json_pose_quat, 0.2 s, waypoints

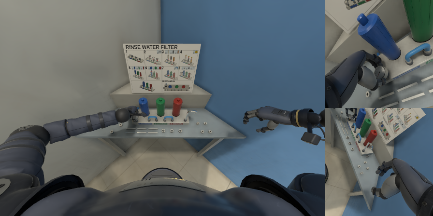R 343 -418 281, 0 0 -100, 79 61 0, 41, tips 15 19 124, 23 74 125, 6 75 125, -10 40 66, -21 39 60. L 505 187 79, 0 0 -100, -100 -3 0, 34, tips 15 -22 124, 24 -70 125, 7 -71 125, -10 -42 56, -22 -41 51. Base. Head 0 55. Camera 123 0 737, 57 0 -82, 0 -100 0
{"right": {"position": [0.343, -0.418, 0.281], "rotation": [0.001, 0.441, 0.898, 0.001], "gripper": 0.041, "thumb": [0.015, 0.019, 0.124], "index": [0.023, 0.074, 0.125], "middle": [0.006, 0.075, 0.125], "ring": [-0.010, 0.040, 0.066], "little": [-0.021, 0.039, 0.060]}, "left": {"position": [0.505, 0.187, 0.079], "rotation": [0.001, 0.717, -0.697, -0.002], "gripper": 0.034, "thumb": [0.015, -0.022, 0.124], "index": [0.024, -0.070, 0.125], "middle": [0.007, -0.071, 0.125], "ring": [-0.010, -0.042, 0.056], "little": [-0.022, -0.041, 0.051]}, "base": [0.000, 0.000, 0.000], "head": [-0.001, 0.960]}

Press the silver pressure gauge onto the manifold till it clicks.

{"right": {"thumb": [0.014, 0.019, 0.124], "middle": [0.007, 0.075, 0.125], "ring": [-0.010, 0.041, 0.065], "little": [-0.021, 0.039, 0.059]}, "left": {"position": [0.505, 0.187, 0.077], "gripper": 0.019, "thumb": [0.018, -0.060, 0.109], "index": [0.021, -0.050, 0.119], "middle": [0.006, -0.050, 0.117], "little": [-0.021, -0.041, 0.051]}}
